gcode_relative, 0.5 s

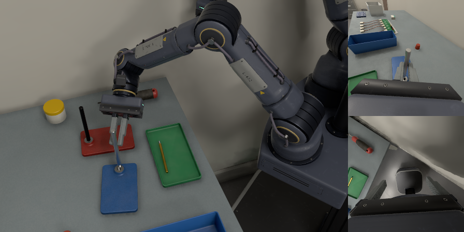R 445 22 210, 0 0 -100, 0 -100 0, 110. L 437 506 132, -38 78 -50, 90 44 0, 11. Camera -109 1005 975, 40 -57 -72, -82 -57 -1

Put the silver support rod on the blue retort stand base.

T2 G91 G1 X0.5 Y0.2 Z-3.0 A0.0 B0.0 C0.0 S0.0
